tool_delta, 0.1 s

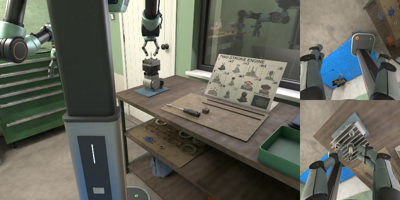R 0 260 1417, 0 100 0, 99 0 10, 34, tips 0 -26 145, 12 25 146, -12 25 146. L -481 299 1070, 0 100 0, 100 0 -2, 126, tips 0 75 145, 12 -74 147, -12 -74 147. Base. Camera 540, -1 40 92, 100 2 0

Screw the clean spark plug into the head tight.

R490503460500504500506t500497500i500503500m500503500 L500500500500500500500
